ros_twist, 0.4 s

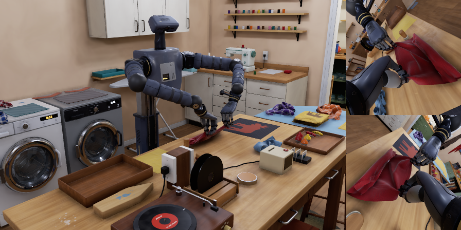R 510 -70 95, 9 0 -100, -5 100 0, 0, tips 14 43 124, 22 50 126, 2 48 126, -13 47 121, -28 49 109. L 502 113 95, 9 1 -100, -5 100 0, 0, tips 16 -39 126, 22 -50 126, 8 -50 126, -13 -47 122, -28 -49 109. Base. Camera 1618 -1371 734, -70 65 -30, 69 73 -2

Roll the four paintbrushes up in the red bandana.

right_twist: {linear: {x: -0.110, y: -0.008, z: 0.034}, angular: {x: 0.02, y: -0.38, z: 0.00}}
right_gripper: {position: 0.000}
right_thumb: {thumb_x: 0.000, thumb_y: 0.000, thumb_z: 0.000}
right_index: {index_x: 0.000, index_y: 0.000, index_z: 0.000}
right_middle: {middle_x: 0.000, middle_y: 0.000, middle_z: 0.000}
right_ring: {ring_x: 0.000, ring_y: 0.000, ring_z: 0.000}
right_little: {little_x: 0.000, little_y: 0.000, little_z: 0.000}
left_twist: {linear: {x: -0.114, y: -0.005, z: 0.034}, angular: {x: 0.02, y: -0.37, z: 0.00}}
left_gripper: {position: 0.000}
left_thumb: {thumb_x: 0.000, thumb_y: 0.000, thumb_z: 0.000}
left_index: {index_x: 0.000, index_y: 0.000, index_z: 0.000}
left_middle: {middle_x: 0.000, middle_y: 0.000, middle_z: 0.000}
left_ring: {ring_x: 0.000, ring_y: 0.000, ring_z: 0.000}
left_little: {little_x: 0.000, little_y: 0.000, little_z: 0.000}
cmd_vel: {linear: {x: 0.000, y: 0.000}, angular: {z: 0.000}}
